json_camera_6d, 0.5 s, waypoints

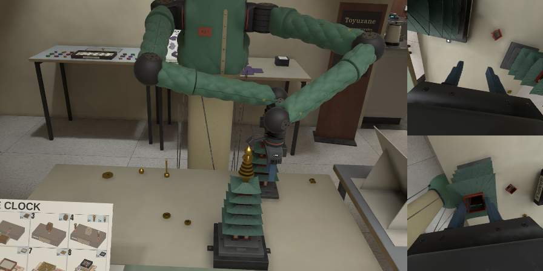R 266 32 1431, -10 86 50, -6 50 -87, 43. L 238 136 1212, -3 90 44, 6 -44 90, 52. Base. Camera 889, 3 -90 -44
{"right": {"position": [0.266, 0.032, 1.431], "rotation": [0.994, 0.113, -0.002, -0.058, 0.496, -0.866], "gripper": 0.043}, "left": {"position": [0.238, 0.136, 1.212], "rotation": [-0.998, -0.049, 0.041, 0.058, -0.441, 0.896], "gripper": 0.052}, "base": [0.000, 0.000, 0.000]}

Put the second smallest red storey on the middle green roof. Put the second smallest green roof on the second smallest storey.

{"right": {"position": [0.265, 0.038, 1.435], "rotation": [0.994, 0.113, -0.002, -0.058, 0.496, -0.866], "gripper": 0.031}, "left": {"position": [0.238, 0.136, 1.212], "rotation": [-0.998, -0.050, 0.040, 0.058, -0.441, 0.896], "gripper": 0.052}, "base": [0.000, 0.000, 0.000]}
